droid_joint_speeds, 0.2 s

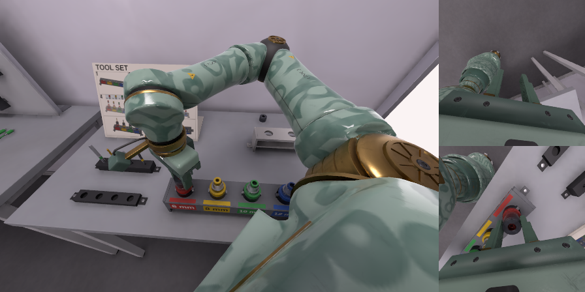R joints 111 40 -91 133 -114 107 -36, 353 -132 991, 0 0 -100, 100 7 0, 35. L joints 151 95 -114 133 -133 146 -110, 308 399 1052, 0 0 -100, 100 -6 0, 35. Torso joints 274. Base. Head -46 46. Camera 149 -58 1310, 49 -50 -72, -72 -70 0

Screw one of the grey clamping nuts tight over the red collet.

[-0.20, 0.02, 0.21, 0.02, -0.16, 0.22, 1.96, 1.00, 0.00, 0.00, 0.00, 0.00, 0.00, 0.00, 0.00, 0.68, 0.000, 0.000, 0.000, 0.00, 0.00, 0.00]
